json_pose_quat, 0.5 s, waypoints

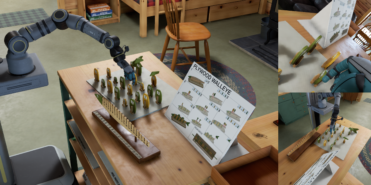R 547 -346 97, 12 2 -99, 18 -98 0, 32, tips 13 8 105, 13 70 105, 5 37 63. Base. Camera -114 -1847 1059, 36 76 -53, 90 -43 0
{"arm": {"position": [0.547, -0.346, 0.097], "rotation": [0.006, -0.994, -0.088, -0.058], "gripper": 0.032, "thumb": [0.013, 0.008, 0.105], "index": [0.013, 0.070, 0.105], "middle": [0.005, 0.037, 0.063]}, "base": [0.000, 0.000, 0.000]}

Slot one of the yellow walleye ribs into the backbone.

{"arm": {"position": [0.544, -0.348, 0.053], "rotation": [0.005, -0.995, -0.075, -0.060]}}
